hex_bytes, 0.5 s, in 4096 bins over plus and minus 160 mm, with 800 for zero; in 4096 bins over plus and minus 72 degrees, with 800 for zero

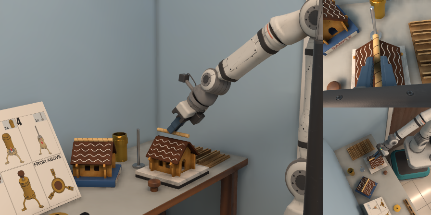R 34 411 1496, -54 74 41, 61 0 79, 12. Camera 568, 0 22 97, 100 1 0

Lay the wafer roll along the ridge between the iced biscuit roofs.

7977FC8767F580180AE93
